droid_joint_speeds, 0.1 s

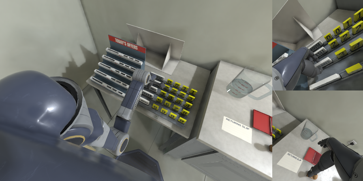R joints 60 69 -48 98 56 -97 17, 516 -339 1119, 0 0 -100, 100 0 0, 96, tips 15 -12 123, 21 106 124, 4 106 125, -13 107 122, -28 104 102. L joints -31 16 36 97 -7 -71 -4, 526 199 860, 3 0 -100, -100 -7 -3, 10, tips 15 -29 125, 15 -64 125, 6 -43 74, -10 -40 66, -21 -39 60. Torso joints 620. Base. Head 32 56. Camera 94 37 1470, 48 30 -83, 53 -85 0

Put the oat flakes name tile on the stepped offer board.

[0.00, 0.00, 0.00, 0.00, 0.00, 0.00, 0.00, 0.00, 0.000, 0.000, 0.000, 0.000, 0.000, 0.000, 0.000, 0.000, 0.000, 0.000, 0.000, 0.000, 0.000, 0.000, 0.000, 0.00, -0.02, 0.00, -0.04, 0.01, 0.06, 0.00, 0.89, 0.000, 0.000, 0.000, 0.000, 0.000, 0.000, 0.000, 0.000, 0.000, 0.000, 0.000, 0.000, 0.000, 0.000, 0.000, 0.000, 0.000, 0.000, 0.00, 0.00, 0.00]
